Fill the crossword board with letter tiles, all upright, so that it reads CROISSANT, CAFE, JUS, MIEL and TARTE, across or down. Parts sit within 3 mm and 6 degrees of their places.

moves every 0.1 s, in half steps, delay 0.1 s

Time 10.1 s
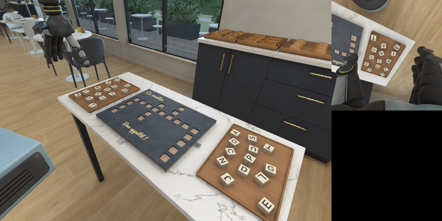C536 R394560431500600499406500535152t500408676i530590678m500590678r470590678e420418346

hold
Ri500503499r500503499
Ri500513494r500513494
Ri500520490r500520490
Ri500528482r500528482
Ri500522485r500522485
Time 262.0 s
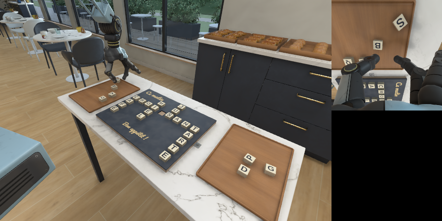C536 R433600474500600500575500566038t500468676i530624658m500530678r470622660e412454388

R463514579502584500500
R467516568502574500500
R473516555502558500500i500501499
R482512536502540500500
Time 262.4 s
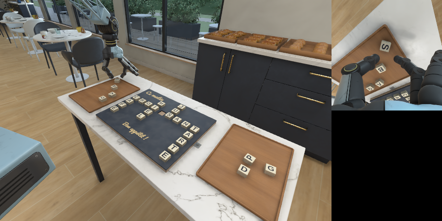C536 R425603489500600499599500514038t500468676i530623659m500530678r470622660e401468396

R490508522502524500500
R498504511502512500500
hold
hold
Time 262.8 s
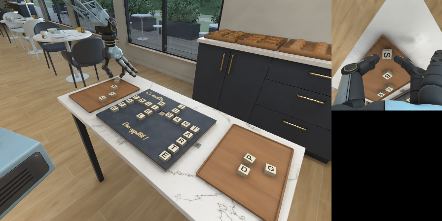C536 R423605494500600500600500497038t500468676i530623659m500530678r470622660e397474399

hold
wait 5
R502510498
R504522497
R504528499
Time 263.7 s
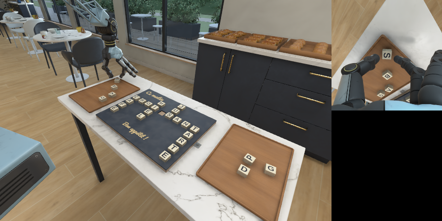C536 R423605494500600500600500498038t500468676i530623659m500530678r470622660e397474399

R502522500t500502500i500502498m500499500r500503497
R500512500t500505500m500495500
R500508500
Rt500505500m500495500r500503497
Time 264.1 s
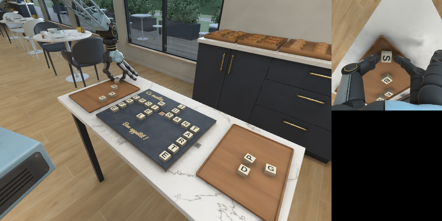C536 R424610493500600500600500498036t500470676i530622659m500529678r470622660e398477400

Rt500505500m500495500
Rt500505500m500495500
Rt500501499i500502498m500498499r500503497
R502498500t500501499i500500499m500497498r500501499
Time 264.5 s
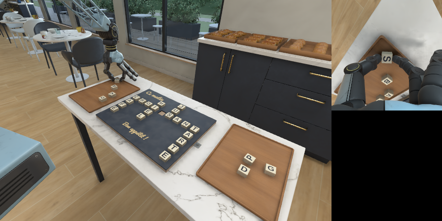C536 R424611494500600500600500498028t500474676i530622659m500525678r470621660e398477401

R502492500i500499501r500500499
R502484498t500502499i500499501m500496499r500500499
R503474493m500497500r500501499
R508464488500496500500
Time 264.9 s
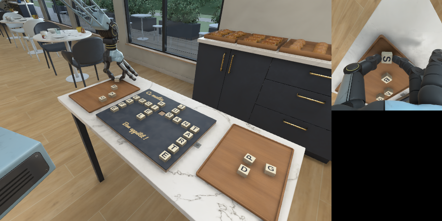C536 R424609493500600500600500498027t500474676i530620662m500524678r470616664e398476400

R524460474500492500500
R539462455498488500500t500502500i500499501r500503497
R556470434498482500500
R568478420500476500500
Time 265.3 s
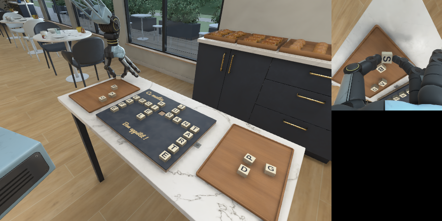C536 R430601486500600500600500505027t500474676i530620662m500524678r470615665e400468396

R578488408500474500500
R581494403498472500500
R583500401498472500500
R583500401498472500500
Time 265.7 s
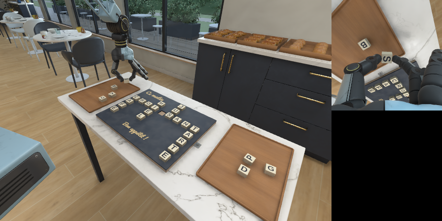C536 R444599469500600501598500522027t500474676i530619662m500524678r470613666e411454388

R585500400498472500500
R583500401498472500500
R583500401498472500500
R583500401498472500500
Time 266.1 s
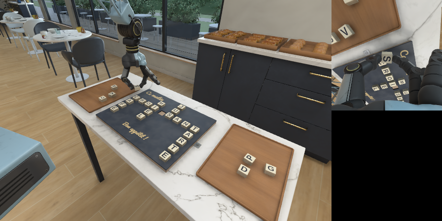C536 R464599445500600500589500545027t500474676i530619662m500524678r470613667e425445379

R583502401498472500500
R583506403498472500500
R581510405500472500500
R578514408500474500500
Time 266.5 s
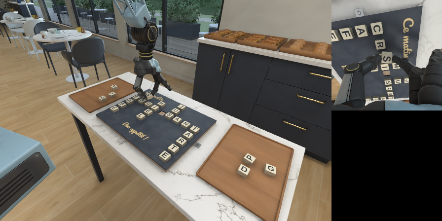C536 R482600425500600500578500563027t500474676i530619662m500524678r470613667e439439369

R566514420498478500500
R554514436498484498500
R535512457498488498500
R520508474498492500500
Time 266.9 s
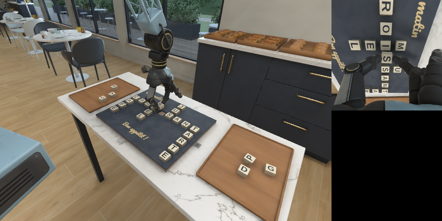C536 R495603409500600500567500574027t500474676i530619662m500524678r470613667e452437361

R510504488
hold
hold
hold
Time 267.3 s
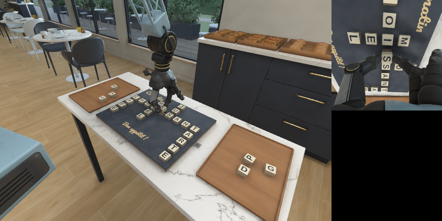C536 R497604407500600500565501576027t500474676i530619662m500524678r470613667e455438360

hold
R498508500
R498518502502500500500r500505496
R498522502t500501500m500499500r500502499
R500518500t500499500m500501500r500501500
